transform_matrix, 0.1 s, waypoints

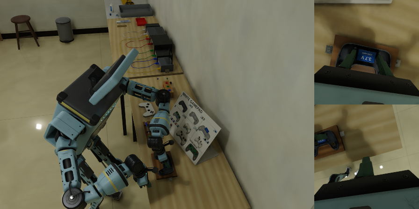R 512 -215 123, 31 17 -93, 49 -87 0, 0. L 526 38 27, 33 19 -93, 55 -83 2, 61. Base. Camera 834 -958 1364, -28 72 -64, 93 38 2
right matrix: 0.814 0.490 0.311 0.512 0.459 -0.872 0.172 -0.215 0.356 0.002 -0.935 0.123; gripper: 0.000
left matrix: 0.767 0.553 0.326 0.526 0.518 -0.833 0.195 0.038 0.379 0.019 -0.925 0.027; gripper: 0.061
base: 0.000 0.000 0.000

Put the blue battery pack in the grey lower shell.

right matrix: 0.814 0.490 0.311 0.513 0.459 -0.872 0.172 -0.215 0.356 0.003 -0.935 0.124
left matrix: 0.771 0.553 0.317 0.525 0.518 -0.833 0.194 0.039 0.371 0.014 -0.928 0.027; gripper: 0.062
